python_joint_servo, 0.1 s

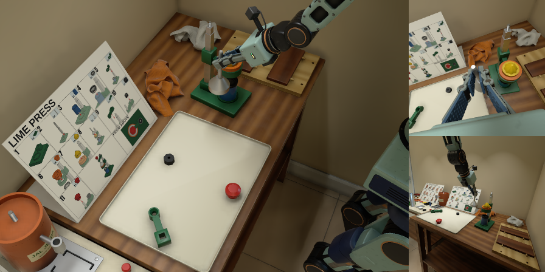R joints -10 21 0 131 2 -19 -1, 581 89 266, 71 11 -69, 15 -99 0, 11. Torso joints 416. Base. Camera 34 836 1100, 39 -48 -78, -77 -64 1
arm.servo_j([-0.174, 0.374, -0.008, 2.285, 0.039, -0.326, -0.021])
arm.gripper.move(0.011)
torso.move(0.416)
base.move(0.000, 0.000, 0.000)

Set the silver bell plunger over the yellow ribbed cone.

arm.servo_j([-0.120, 0.271, -0.022, 2.297, 0.020, -0.235, -0.006])
arm.gripper.move(0.008)
